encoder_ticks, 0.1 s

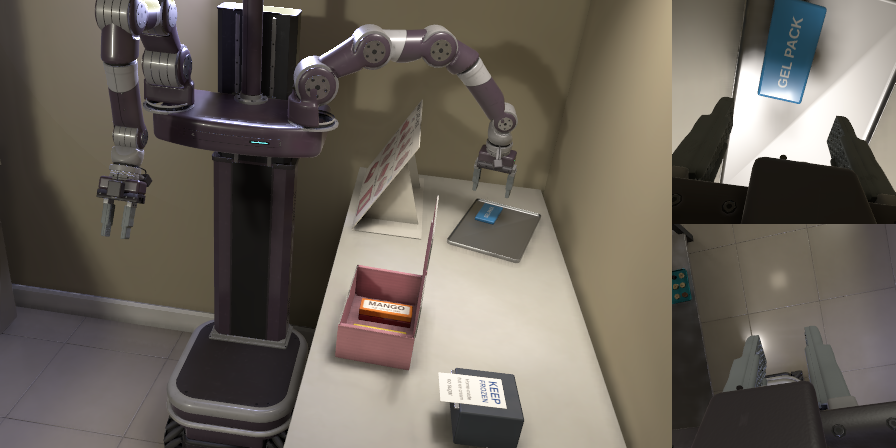R joints 2 29 39 120 -1 -38 0, 403 -200 904, 49 -1 -87, -3 -100 0, 35. L joints 103 55 19 64 -14 38 72, -87 691 911, -17 6 -98, 28 96 1, 81. Torso joints 783. Base. Camera 1683 392 1667, -88 -7 -46, -11 99 8
2075,2379,2494,3414,2041,1616,2045,35,3216,2672,2264,2771,1885,2482,2868,81,783,0,0,2048

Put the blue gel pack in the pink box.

2073,2378,2494,3415,2043,1616,2045,35,3226,2708,2256,2742,1887,2481,2851,78,782,0,0,2048
